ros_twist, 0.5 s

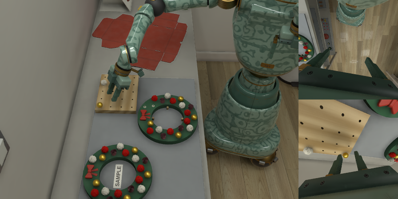R 529 -625 96, 29 -30 -91, 71 70 0, 37. L 348 28 312, 0 0 -100, 0 100 0, 110. Base. Camera 1392 -209 1105, -65 -19 -74, -28 96 0

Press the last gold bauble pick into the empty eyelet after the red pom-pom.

right_twist: {linear: {x: 0.043, y: -0.088, z: -0.027}, angular: {x: 0.00, y: 0.01, z: 0.15}}
right_gripper: {position: 0.037}
left_twist: {linear: {x: 0.000, y: 0.000, z: 0.000}, angular: {x: 0.00, y: 0.00, z: 0.00}}
left_gripper: {position: 0.110}
cmd_vel: {linear: {x: 0.000, y: 0.000}, angular: {z: 0.000}}
